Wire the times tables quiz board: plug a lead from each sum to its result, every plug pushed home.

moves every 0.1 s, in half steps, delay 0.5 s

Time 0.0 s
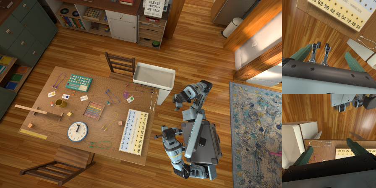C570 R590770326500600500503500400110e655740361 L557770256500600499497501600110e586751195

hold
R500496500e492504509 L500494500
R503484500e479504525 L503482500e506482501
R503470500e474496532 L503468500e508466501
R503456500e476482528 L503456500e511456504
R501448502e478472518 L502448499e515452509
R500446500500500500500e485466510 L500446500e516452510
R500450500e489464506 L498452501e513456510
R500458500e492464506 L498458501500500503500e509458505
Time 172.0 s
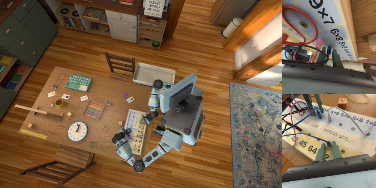C570 R512839288440573469454500589021e551766375 L484838270555572542439501579022e509787195

R561428530504488492500e530422540 L461446472500502503500e494486505
R550438529509476485500e536416538 L459444469495506507500e489474509
R536446528515464480500 L463444474492508512500
R524450526516460479500 L476452484489512515500
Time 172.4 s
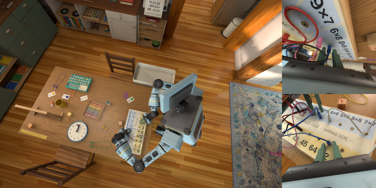C570 R514836289440573469454500589021e552764377 L483837269555572541439501579022e509786195

R517452527518460478510 L486458493488514517510
R511454532519458479500e527476530 L494458502487516521500
R509456542520456481500e512524542 L500454510486518524500
R511460551523452481500e500548541 L507452521485520528500
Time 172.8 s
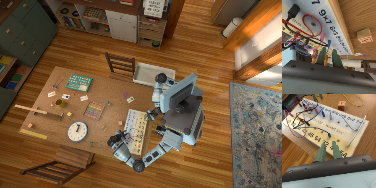C570 R525822296447578466446500584021e558749385 L475826264554574540441500580022e507783196

R511462564529448481500e503526526 L514452533484524534500
R510464572533444483500e506502511 L519454542485526536500
R508464576535444489500 L522458549487526537500
R504466580538444492500 L522460555488526539500e483466532
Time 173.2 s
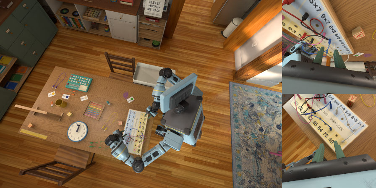C570 R529812302470589465424499565031e566736391 L471816261547583528449500586032e505778198

R501468582537444495500 L522462557489526540500e484456534
R501468582537444498500 L522462557492526540500e486456533
R498470582537444503500 L523464559495526541500e490456535
R495468582538444508500 L524464561496526539500e491452533
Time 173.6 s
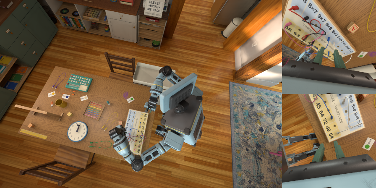C570 R531803315492597478405500532031e567742398 L474805268529595511464500593032e502774202

R494468583536446512500 L524464563499526540500e492452540
R494468583536446515500 L524464563500526541500e492462543
R492468582532446517500 L525464565502526540500e492468543
R491468577532444520500 L526464566505526540500
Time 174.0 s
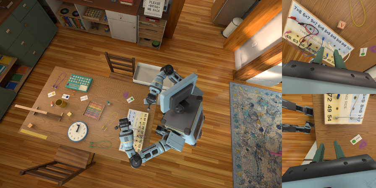C570 R531796333500600503400500491031e569737398 L478797280501600500483500599032e498765209

R488466577528444524500 L525464568506526539500
R489470574524446526500e567524569 L524466563508526538500
R489470569523448528500e571540574 L522468557508522532500
R490472563519454526500 L521474550507518528500
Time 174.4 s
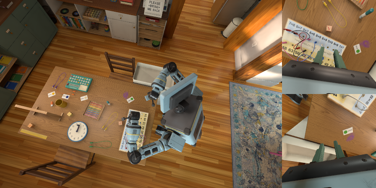C570 R529789350485595526412499452031e576732403 L483789293470595501503500600032e496756218

R492474556513462523500 L517478543508514522500
R494480544508472516500 L514482533506512516500
R498490523505486509500 L507490518
L501498504
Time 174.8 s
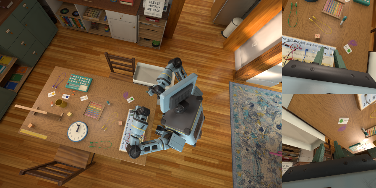C570 R527782367456584533439499421031e590732416 L488782307445583512522500598032e495750228

R499500498500500500500
R499500498
hold
hold
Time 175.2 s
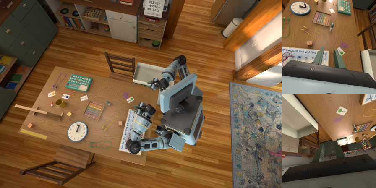C570 R525777379435572525465500406031e605740428 L492777317434571523533500594032e495747235

B500499498
B500496493
B500493486
B500489479
B499486472
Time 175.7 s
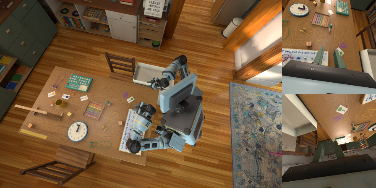C570 R525776379433571524466500406031e606741429 L492776317434571524534500594032e495747236

B499483466
B499480461
B499477455
B498474449
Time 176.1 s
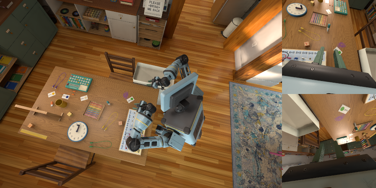C570 R528776384434571526464500407031e610741431 L494776323434571525536500593032e494747240

B498472444
B498469440
B497467436
B497466432
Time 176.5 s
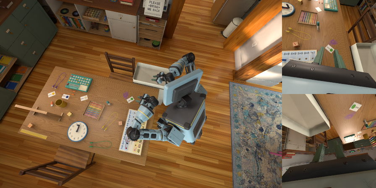C570 R543776399437571533454500411031e627741437 L502776342437571532546500589032e494747258

B497464429
B497463427
B497462425
B496461423
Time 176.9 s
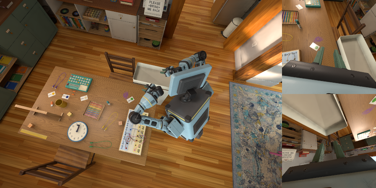C570 R565776419443571542441500419031e657741444 L517776368443571541559500581032e496747289

B496460422
B496461422
B497461423
B497461424
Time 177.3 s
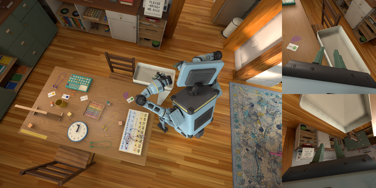C570 R607776443454571554424500435031e697741445 L548776405454571553576500565032e508747328

B497462425
B496463427
B497465430
B497467434
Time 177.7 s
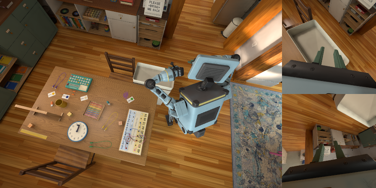C570 R653776455468571563411500455031e741741437 L587776432468571562589500545032e529747367

B498468438
B498470442
B498473446
B498475451
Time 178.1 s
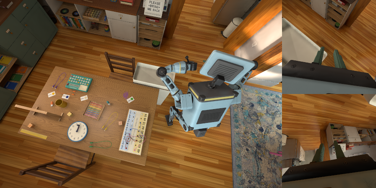C570 R698776457483571569403500475031e780741420 L628776450482571568597500525032e558747399

B499478457
B499481463
B499484469
B499488475
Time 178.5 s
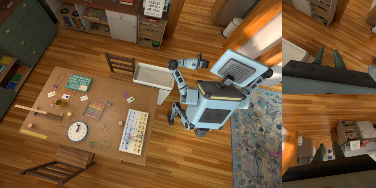C570 R730776452494571571400500492031e809741399 L660776456494571570600500509032e587747420

B500491481
B500494488
hold
hold
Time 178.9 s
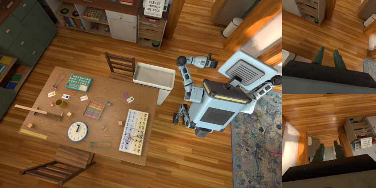C570 R758776444504571571400500506031e827741381 L689776458504571570600500494032e610747432

hold
hold
B503499502
B507498506
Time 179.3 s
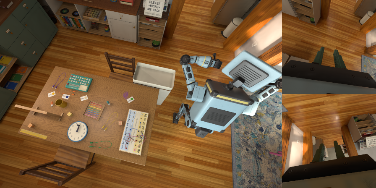C570 R767776440508571570401500511031e834741372 L699776457507571570599500489032e620747436

B512497510
B516496514
B519495517
B523494520
